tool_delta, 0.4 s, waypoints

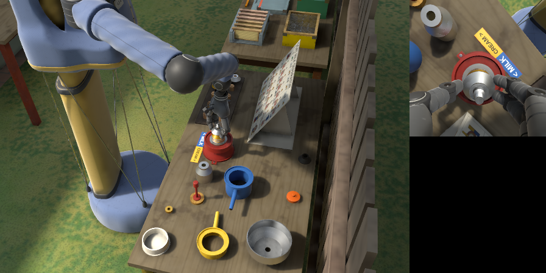R 6 1379 1423, -8 100 -5, -48 0 88, 52, tips 0 -37 176, 15 37 178, -15 37 178. Base. Camera 1507, -3 71 71, 100 4 0

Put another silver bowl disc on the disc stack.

R498500517500490500485t500514497i500487497m500488498 B500500501
